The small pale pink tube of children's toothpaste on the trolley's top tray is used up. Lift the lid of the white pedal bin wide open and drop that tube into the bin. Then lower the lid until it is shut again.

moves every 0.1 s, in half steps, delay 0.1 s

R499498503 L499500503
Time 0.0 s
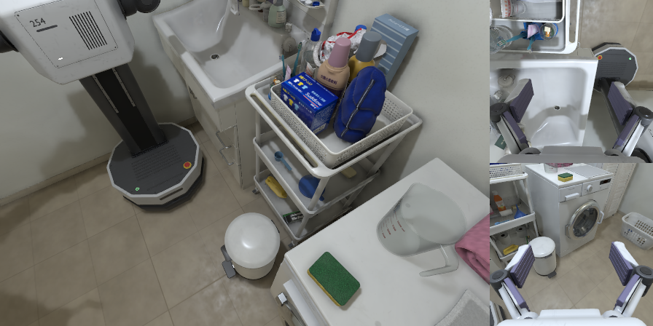C557 R343617290596525484486490401096e256548343 L498578417500600500413500450096e458511485

L497510497499502498500
L491524486498506494495
L485548469498514488500
L476570456498520482496
L471586444496522478500
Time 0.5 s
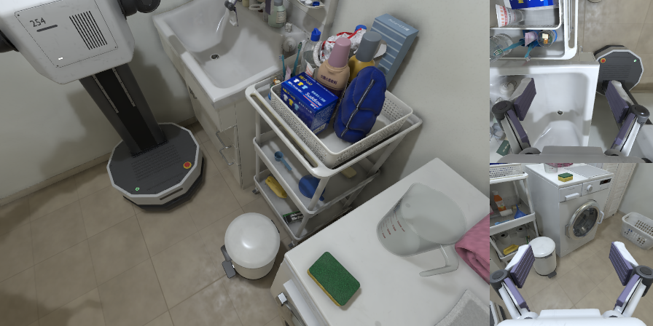C557 R343617290596525484486490401096e256548343 L496585413505600499411504456089e458510482

L468590441494524477496
L468592441494524477500
L468592441492526477497
L470594441494526477500
L470594441494526477496
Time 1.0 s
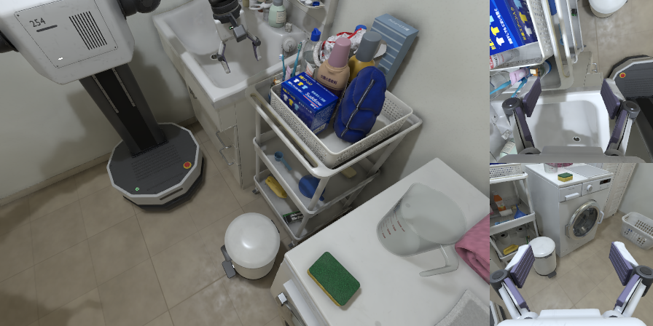C557 R343617290596525484486490401096e256548343 L489607398524597493406521474080e451508463

L469594439494526477500
L469592439492526477496
L470592441492526477500
L470586447493524479500
L470584447493524481497
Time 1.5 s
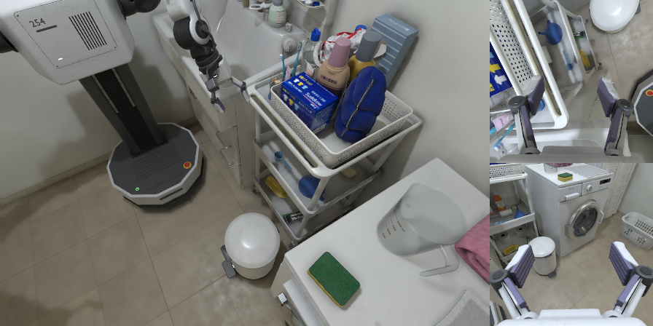C557 R343617290596525484486490401096e256548343 L482630383541590483409540492071e441514434

L470586447495524481500
L469590443494524479496
L469592439494526477500
L468592435492526477496
L469592437492526477500
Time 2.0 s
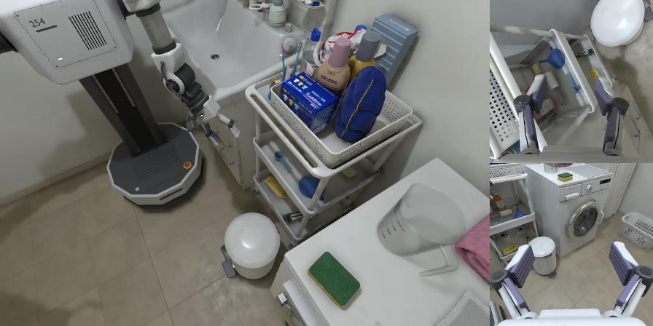C557 R343617290596525484486490401096e256548343 L474652369552581472418556509062e429532408

L467592438492526477497
L467592438492526477500
L469592437494526477496
L469592437494526477500
L469594437493528475496
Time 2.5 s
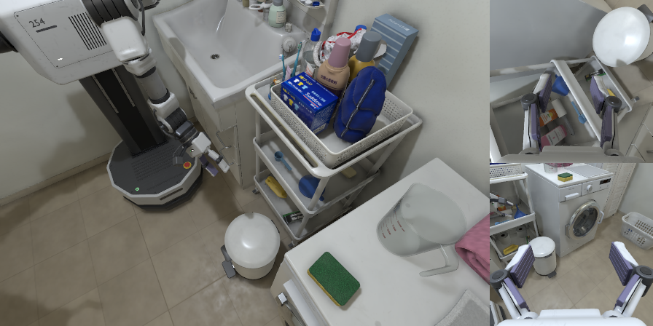C557 R343617290596525484486490401096e256548343 L466675353559569457433571522053e422558392

L467594438493528475500
L468592439494526477497
L467592438494526477500
L469590439494526477496
L470586441494526477500
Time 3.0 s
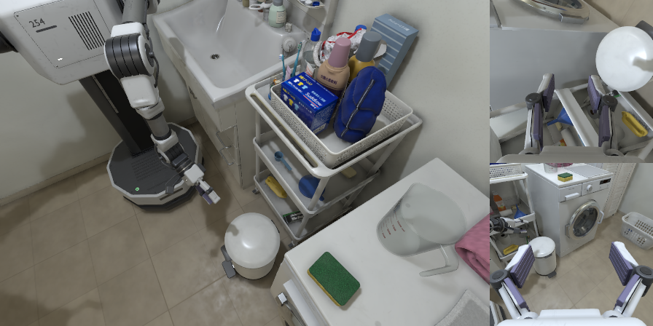C557 R343617290596525484486490401096e256548343 L458698338560555442454583531043e421588386

L473578448493524479500
L477562459494520483500
L486540473496512489500
L495516487
L499504496497504497500
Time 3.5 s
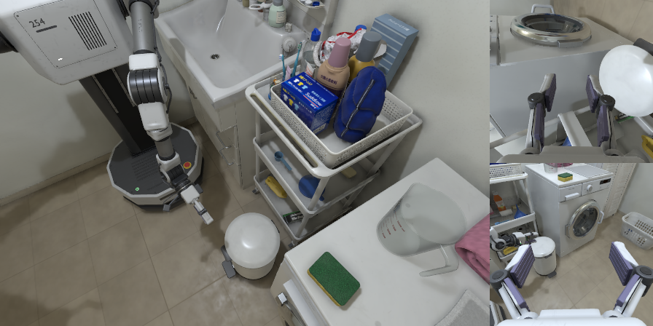C557 R343617290596525484486490401096e256548343 L453714327558545432471589534042e422615390

hold
hold
L503496501
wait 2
L503496503
hold
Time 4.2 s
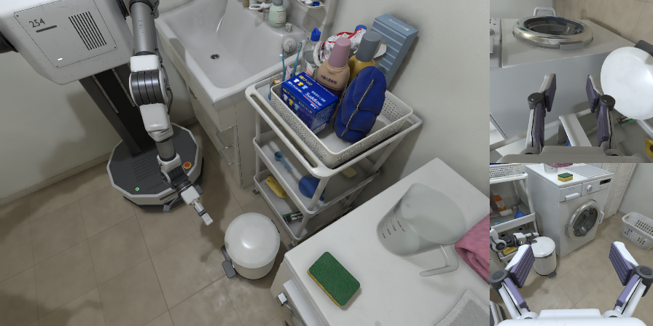C557 R343617290596525484486490401096e256548343 L453715327557544430473590534042e422616391

L501496502
hold
hold
hold
R501500504 L501502502
R501508504e507512495 L501510502e500514500
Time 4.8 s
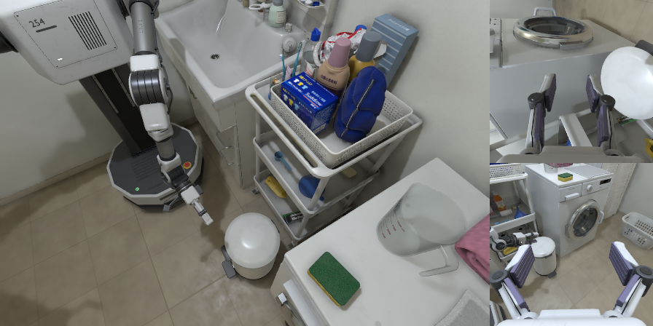C557 R343617290596525484486490401096e256548343 L453714327557544430473590534042e422616390

R501520504e507524495 L501520504e500524500
R499532503e505538496 L501532502e500536500
R499542503e507544495 L501542502e501546502
R499552503e510550492 L501552502e501558504
R501554504e512550491 L501554502e501560504
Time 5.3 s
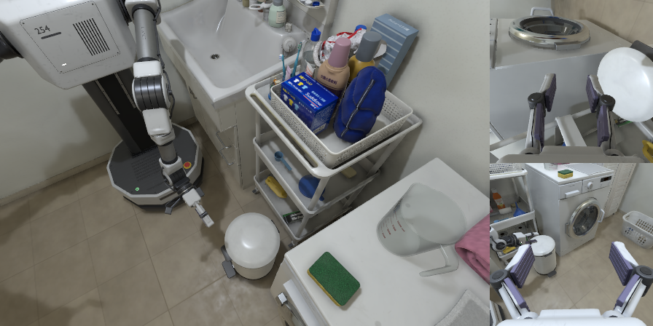C557 R343623290596525484486490401096e256555343 L453721327557544430473590534042e422622391

R501550504e512548491 L501550502e501556504
R501542504e509544495 L501544502e501548502
R501540502e507544495 L501542502e500546500
R501542502e508546497 L499544503e500548500
R499544503e505548496 L499546503e500550500
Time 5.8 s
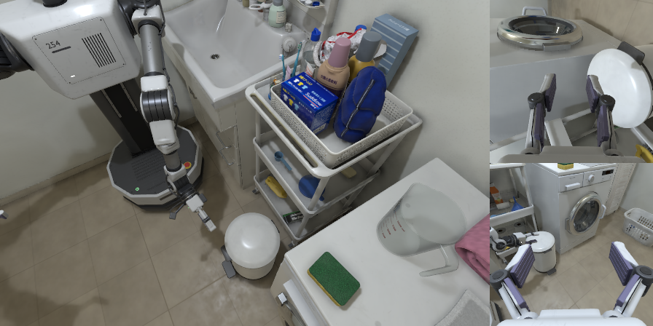C557 R343636290596525484486490401096e257566343 L453733327557544430473590534042e422635391

R499544504e507548495 L501546502e501550502
R499542504e507546495 L501542502e500548500
R501542504e509546495 L501542502e500548500
R501544502e509546495 L501544502e500548500
R501544502e507548495 L501546502e501550502
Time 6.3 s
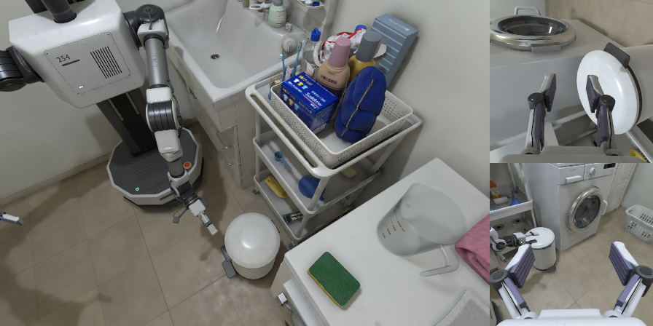C557 R343648290596525484486490401096e257578343 L453745327557544430473590534042e422647391

R501544502e505548496 L501546502e500550500
R501544502e505548496 L499544503e500550500
R499546504e507548495 L499546503e500550500
R499544504e507546495 L501544502e501550502
R499542504e505544496 L501542502e501546502
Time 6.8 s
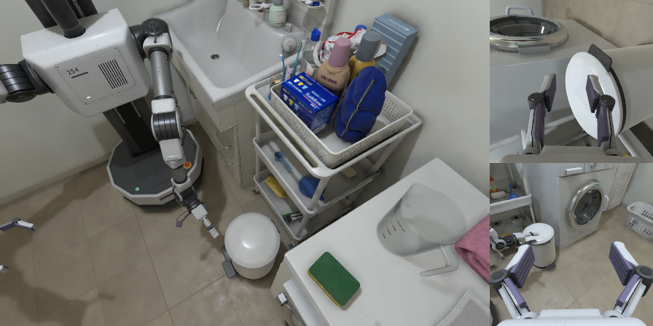C557 R343659290596525484486490401096e257590343 L453756327557544430473590534042e422658391

R501538502e506544498 L501540502e500544500
R501538502e504544499 L501538502e499542498
R501534502e503544501 L500534500e499538496
R501526502e503534501 L500526500e499530496
R499514503 L500514500
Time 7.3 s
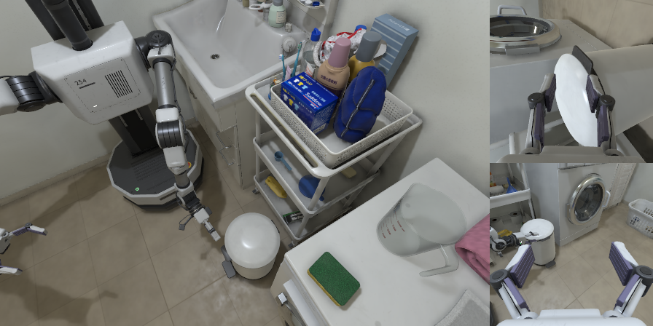C557 R343670290596525484486490401096e257600343 L453767327557544430473590534042e422669391

L501504502
hold
hold
hold
R501498502
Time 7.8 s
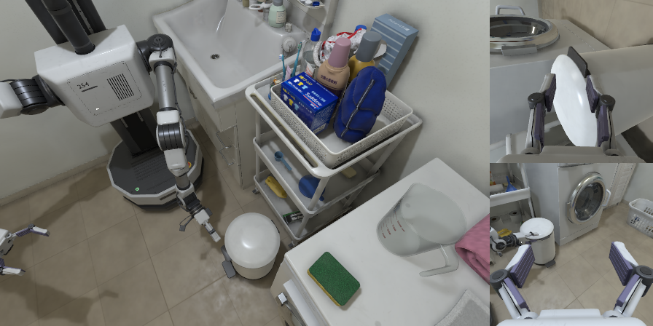C557 R343672290596525484486490401096e256603343 L453769327557544430473590534042e422671391

L500500500501500502497
L501510491501498502500
L503522480500498500494
L506534470500498500500
L511538464500498500496
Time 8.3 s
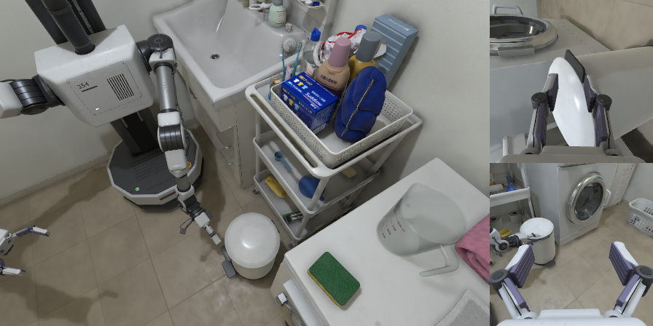C557 R343672290596525484486490401096e256603343 L453772324557544431472590534036e422674391

L514536463
L519528465500498500496
L523520470
L521514475498500501500
L514494486496502506500
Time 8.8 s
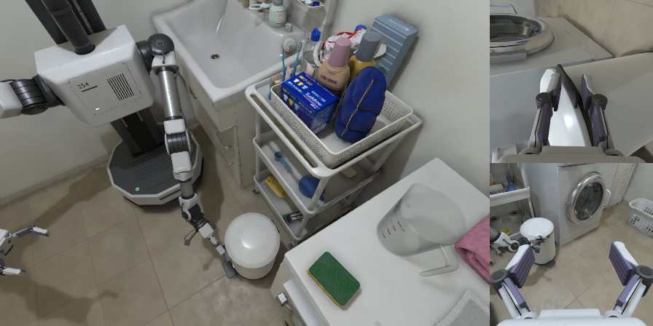C557 R343672290596525484486490401096e256603343 L458779315559544433471590534027e421692400

L508470497491500512500
L507442502487498517500
L506430506482492521496
L511420507478484523500
L514418510478476521494
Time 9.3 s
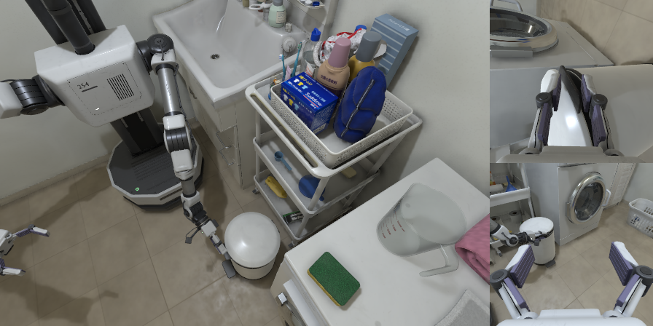C557 R343672290596525484486490401096e256603343 L460770315555545430459588524024e425681395

L519418512478472521500
L522418513478470521500
L528418518480470522500
L533418520482468521496
L540418522482466521500
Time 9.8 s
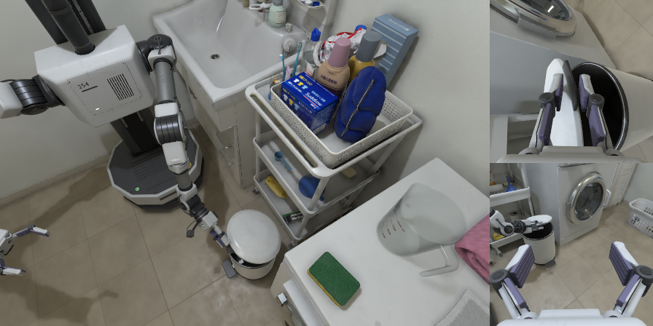C557 R343672290596525484486490401096e256603343 L465751318563544436441581497019e425659388

L545422524485466523500
L553422528485468524500
L560422531486470526497
L570424536486470526500
L578426540487472528500
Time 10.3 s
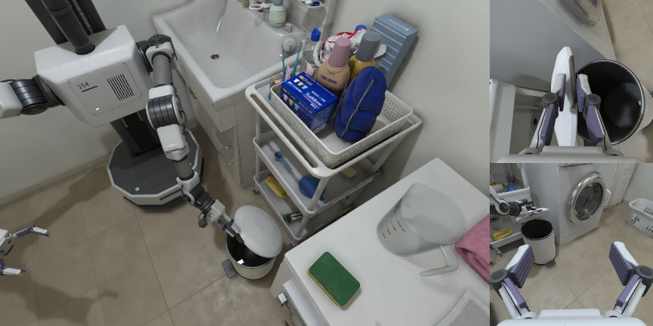C557 R343672290596525484486490401096e256603343 L477733324569550447430565471015e427638388

L584432544485474529500
L589438547484476527504
L592448550484478525500
L595456551484478525504
L597464552484480525500
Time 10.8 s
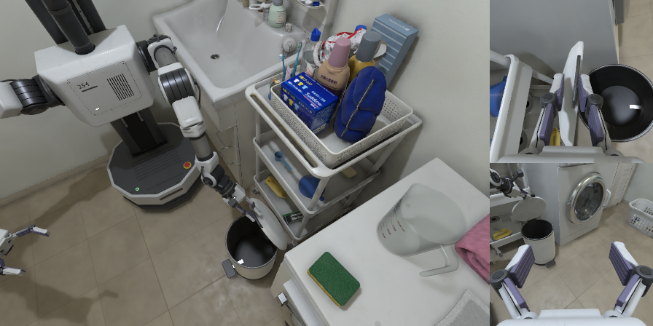C557 R343672290596525484486490401096e256603343 L498718335566559454426543449020e441619395

L595474551484480525500
L587482545486484520500
L574490539489486517500
L558494532490488514500
L546496528494490513507
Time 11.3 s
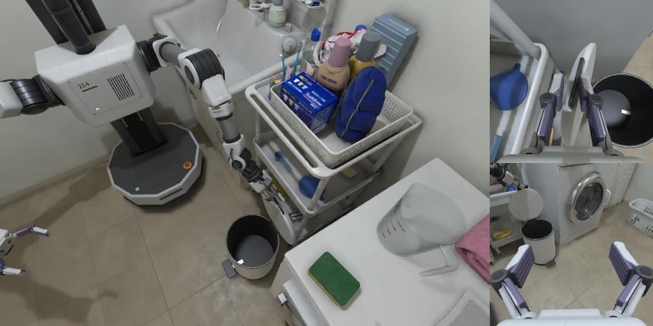C557 R343672290596525484486490401096e256603343 L519713345561566456428523435020e460614408

L521492522496494508500
L496482518499498503505
L478474521
L472466523
L473470520
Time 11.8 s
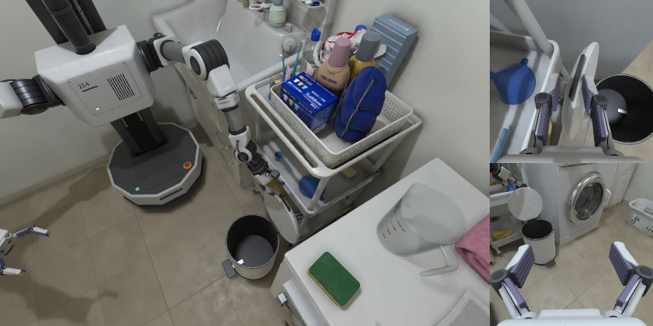C557 R343672290596525484486490401096e256603343 L521710350559568456429518432030e464610413

L478474516
L487486511
hold
hold
hold
hold
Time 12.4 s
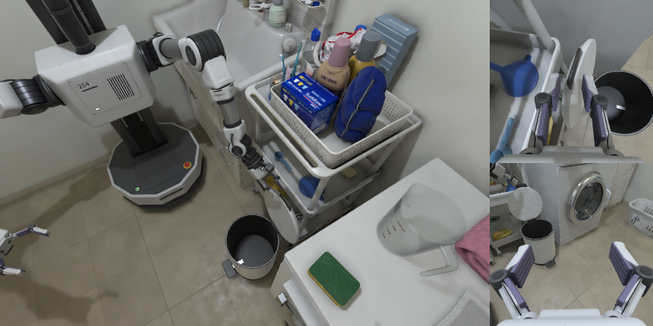C557 R343672290596525484486490401096e256603343 L517706353559568456429518432030e462603415

hold
L499500503
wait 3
L495482508501500502500
L486462516503502503500
L477432525508504505500
L468414530513506508500
L465400534514506510500
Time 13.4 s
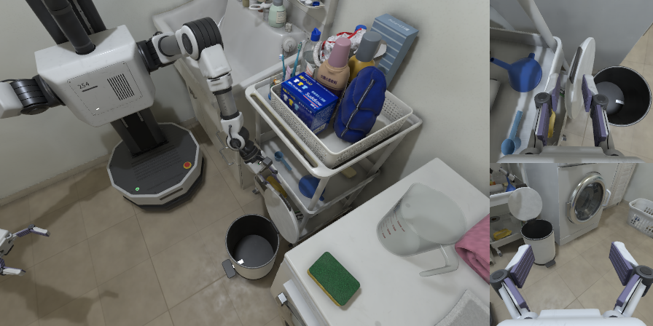C557 R343672290596525484486490401096e256603343 L514697356557571458428519434030e460597418

L462398535516506509500
L462396537516508509500
L464396536516508509500
L465396538514506510500
L462396537516506509497
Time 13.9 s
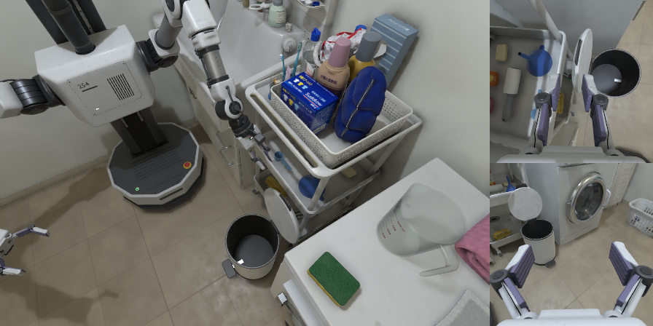C557 R343672290596525484486490401096e256603343 L505672364550579464423522441030e452576433

L460396538516508509497
L460396538517508511500
L462396537515508512500
L465396538517508511500
L469394545519508510500
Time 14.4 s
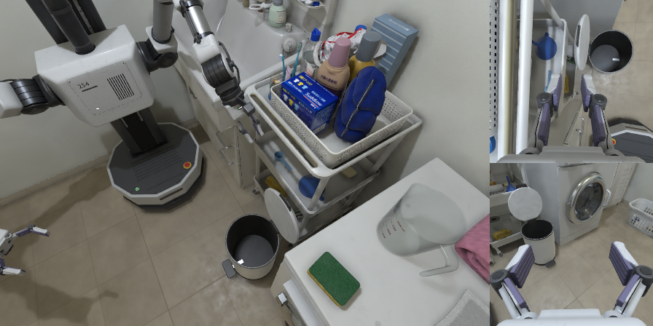C557 R343672290596525484486490401096e256603343 L495647373541587472417523448027e441562448

L478396552519508512500
L495404561520508514500
L511412572520510514500
L530424583521510512500
L547438589519508510500
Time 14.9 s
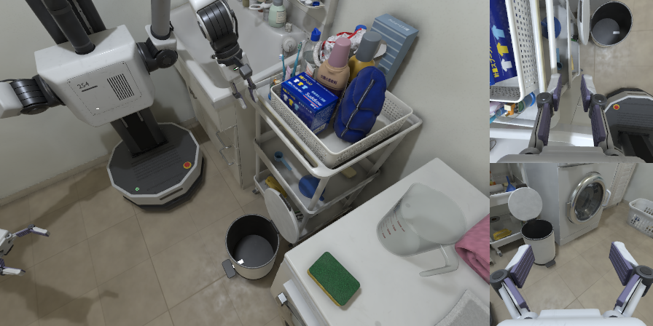C557 R343672290596525484486490401096e256603343 L493623387531594483412522459027e437556462

L560456591518506508500
L571470591518506508500
L575480590518506508500
L577484589518506508500
L576484587518506508500
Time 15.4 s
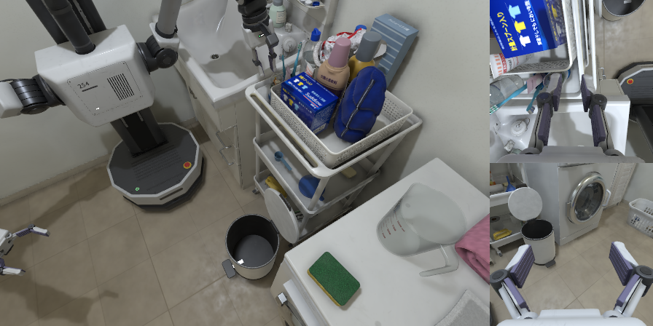C557 R343672290596525484486490401096e256603343 L508614409522597495407519467027e450560475

L572486582515506507500
L557490564512504504500
L540492547510502503500
L520494527
hold
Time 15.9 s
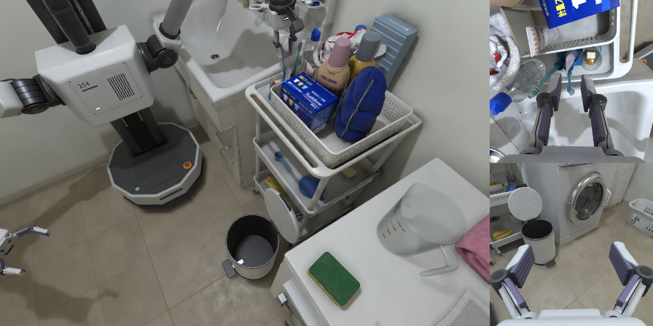C557 R343671290596525484486490401096e256603343 L522611424516599503405516473027e461567481

hold
hold
L504514501502500499497
L509530501
L511548502
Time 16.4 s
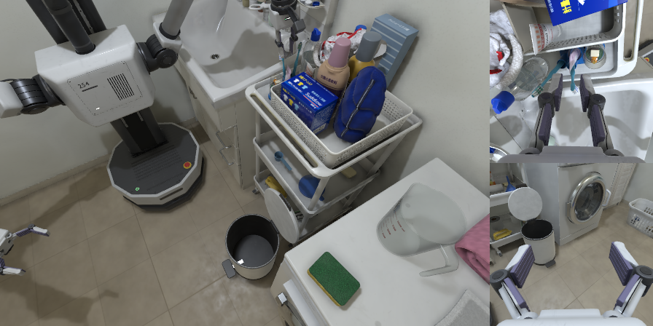C557 R343671290596525484486490401096e256603343 L523613424517598505405517473024e462567481

L514554503
L512550504502500499500
L510542503
L505534502499502498497
L503530503
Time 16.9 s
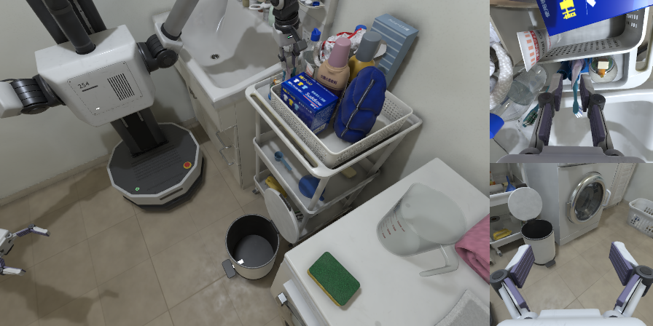C557 R343672290596525484486490401096e256603343 L526625425517598506405518473023e466571482

L504528505
L503526503500500500494
L501516502
L496506501
hold
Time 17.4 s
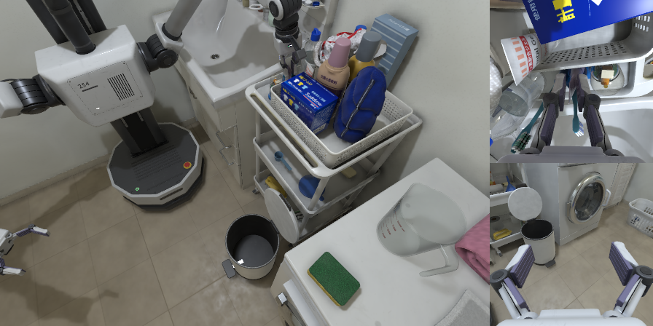C557 R343672290596525484486490401096e256603343 L527631425517598505405518474015e468573484

hold
hold
L501500502500500500486
hold
hold
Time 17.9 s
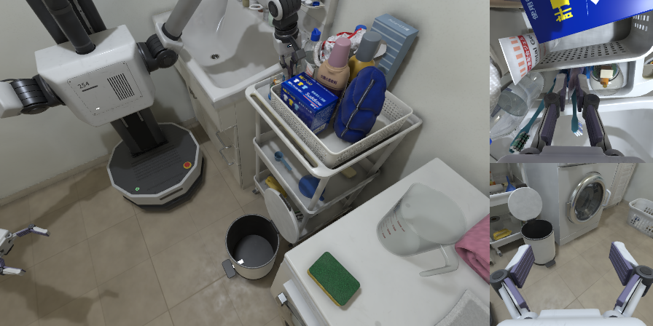C557 R343672290596525484486490401096e256603343 L527631425517598505405518474009e468573484

hold
L498490501
L498476501
L498458501
L497448503
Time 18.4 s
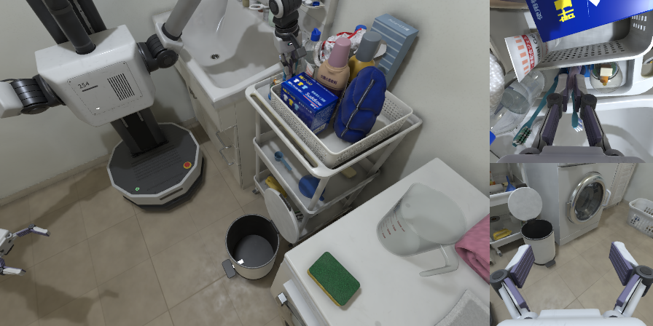C557 R343672290596525484486490401096e256603343 L527628425517598505405518474007e468572483

L496442501
L496442499
L492438496
L490432495
L488434496
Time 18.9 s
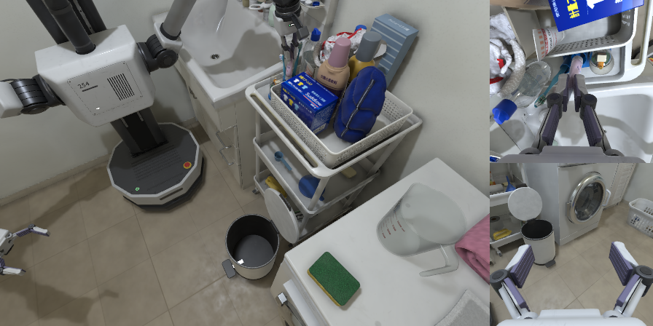C557 R343672290596525484486490401096e256603343 L526614424517598505405518474007e464569480

L489446498
L493466498
L496484501
hold
hold
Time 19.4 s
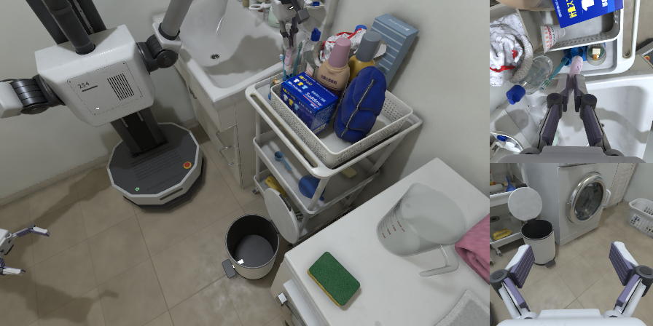C557 R343672290596525484486490401096e256603343 L524605423517598505405518474007e460567476

hold
L485494488500498500500
L467490474498498501500
L443482455496498499500
L426478442494498500500
L416480432494496502500
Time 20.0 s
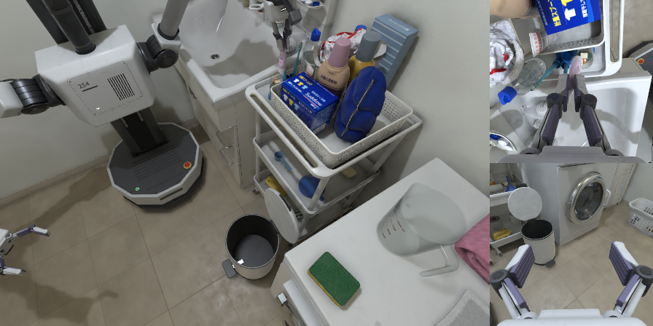C557 R343672290596525484486490401096e256603343 L517603417518598504406518472007e457564474

L416490426494496502500
L424516425494496502500
L436544428492498503500
L455574435492496503500
L472592446491496503500
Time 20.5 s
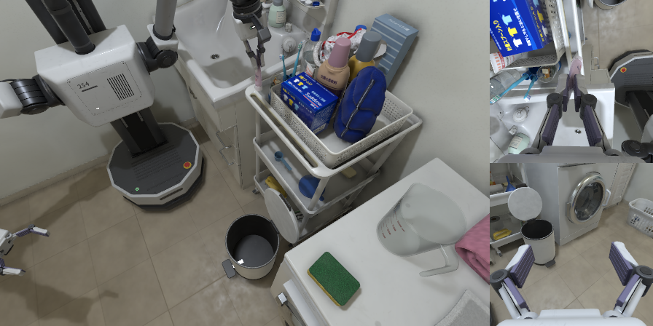C557 R343672290596525484486490401096e256603343 L498606399517599501406516469007e444559464

L486604454491496503500
L491606457492496501500
L493608458492496501500
L491608458
L491608458494498502500
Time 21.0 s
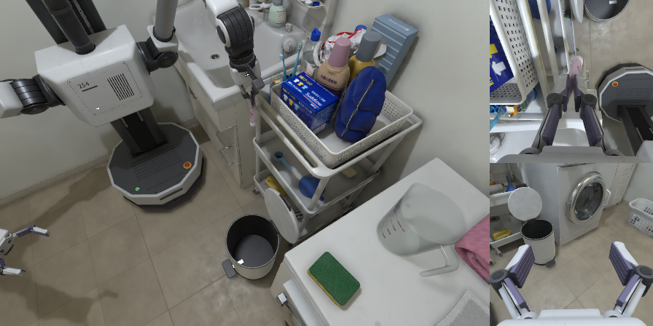C557 R343672290596525484486490401096e256603343 L495632387516599496407513465007e445561456

L493608458494496500500
L493608458492496501500
L492606460492498501500
L491608458492498501500
L493608458492498501500
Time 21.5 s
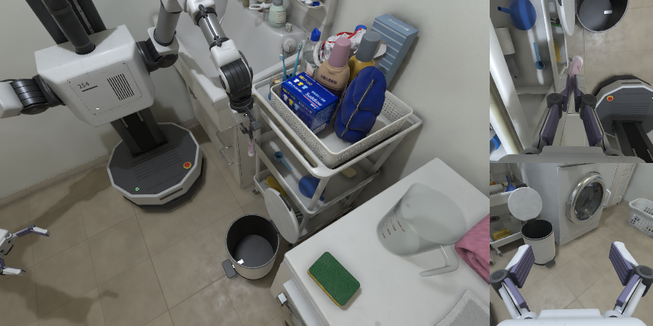C557 R343672290596525484486490401096e256603343 L493658376515598492408511462007e448568443

L493608458494496502500
L494608460494496502500
L494608460494496500500
L493608458492498501500
L493608458492498501500
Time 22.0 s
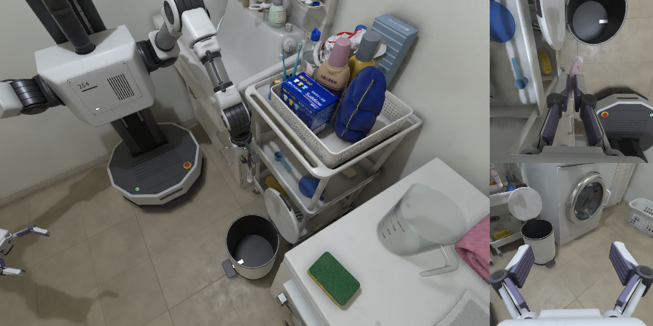C557 R343672290596525484486490401096e256603343 L491685365515598488410509458007e452580426

L493608458492496501500
L493606458
L491608458494496500500
L493608458492498501500
L493608458492498501500
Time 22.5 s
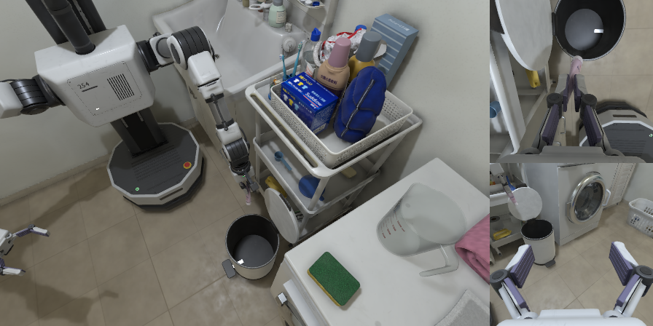C557 R343672290596525484486490401096e256603343 L489711354515598484411506455007e453599411

L494608460492498501500
L493608458494496500500
L493608458492496501500
L493608458492496501500
L494608460491496499500
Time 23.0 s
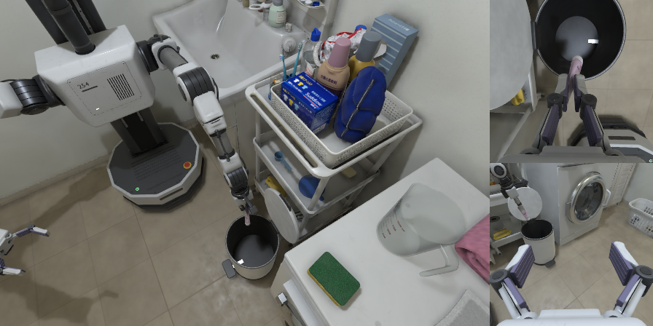C557 R343672290596525484486490401096e256603343 L487738343514597480412503453007e453623400

L493606458
L493602458494498500500
L495594462494498500500
L496576472494498500500
L498554482493498498500
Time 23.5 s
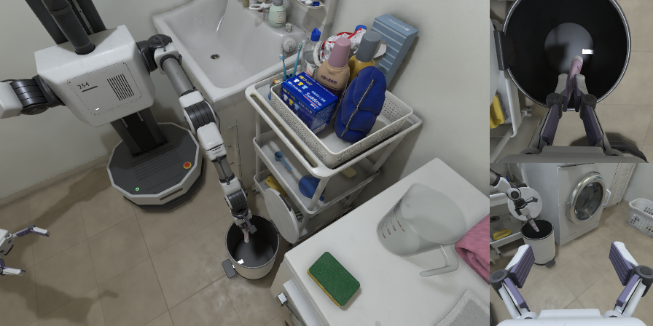C557 R343672290596525484486490401096e256603343 L486763333514596477413501450007e451654397

L498528490
hold
hold
L501496504
hold
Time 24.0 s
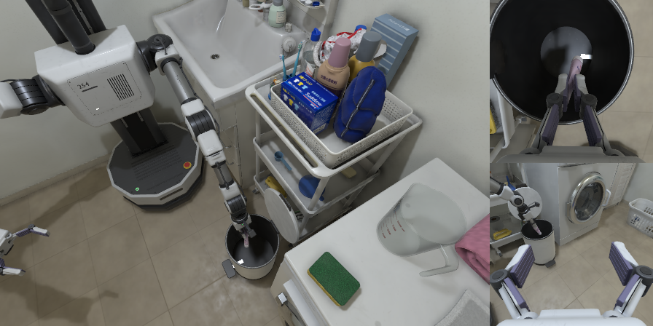C557 R343672290596525484486490401096e256603343 L485768331515596475413500450007e449666399

hold
L499498503500500500525
hold
hold
hold
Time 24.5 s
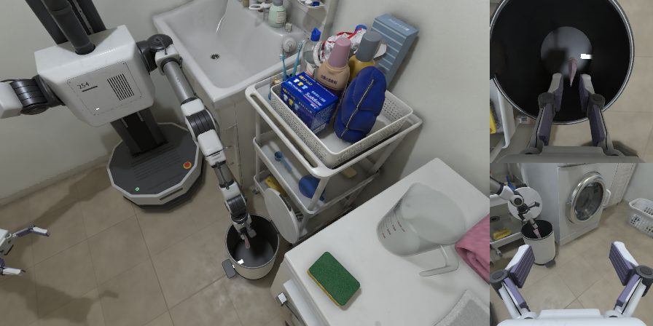C557 R343672290596525484486490401096e256603343 L485768331515596475413500450032e449666399

hold
hold
L499486504
L498466507499498498500
L498438511496498495500
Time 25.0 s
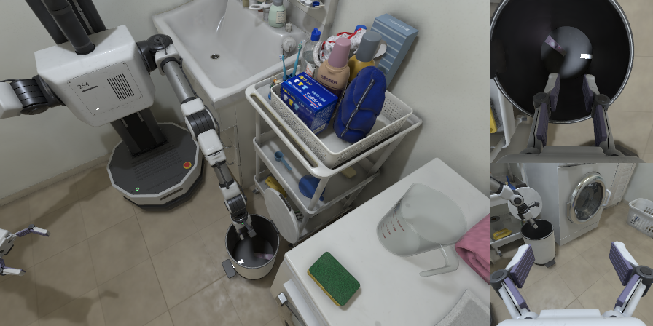C557 R343672290596525484486490401096e256603343 L485767331515596475414500450032e449665398

L495410517495498493500
L494390519495496491500
L492380520495496491500
L493380522495496491500
L495380521495496491500
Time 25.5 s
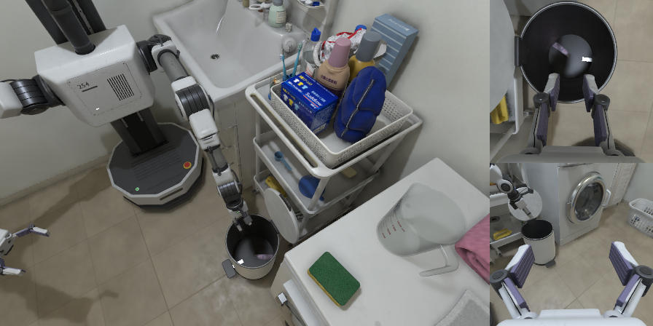C557 R343672290596525484486490401096e256603343 L484744335522593470415504447032e449636396

L495380521495496491500
L495378521495496491500
L495378523495496491500
L498380524494496489500
L511398526493494488500
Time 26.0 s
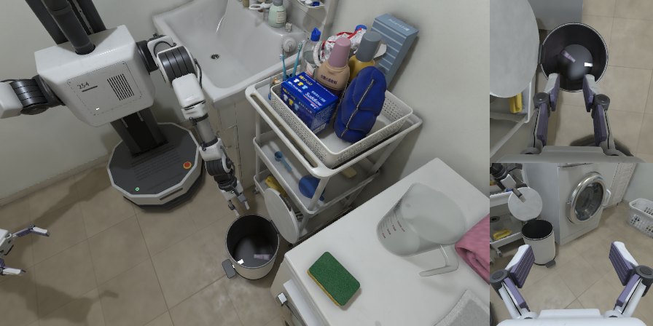C557 R343672290596525484486490401096e256603343 L483714340530589466417507444032e443607401

L531422527493492486500
L547446530492492484500
L558464530489492483500
L563488528489494483500
L568506524489494483500
